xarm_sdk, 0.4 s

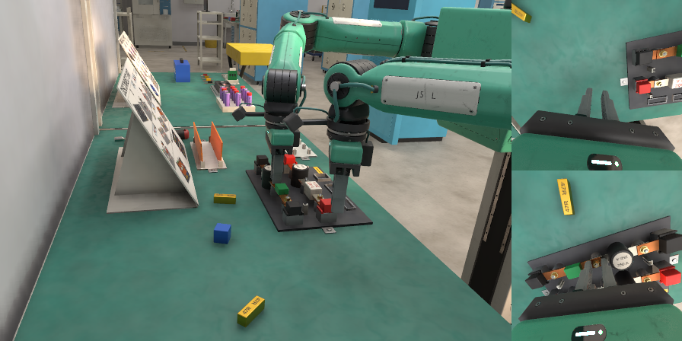R 601 -3 852, 0 0 -100, -13 -99 0, 18. L 561 246 905, 0 0 -100, -36 -93 0, 18. Base. Camera 863 861 1229, -22 -90 -38, -97 22 4
right.set_servo_cartesian([601.3, -2.9, 851.7, -180.0, 0.0, -7.5])
right.set_gripper_position(139)
left.set_servo_cartesian([560.9, 245.6, 904.8, -179.9, 0.1, -21.1])
left.set_gripper_position(141)
base.move(0.0, 0.0, 0.0)

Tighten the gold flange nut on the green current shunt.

right.set_servo_cartesian([601.1, -2.4, 851.2, -179.9, 0.1, 46.1])
left.set_servo_cartesian([560.8, 245.5, 904.5, -179.9, 0.1, -21.1])
base.move(0.1, 0.0, 0.0)
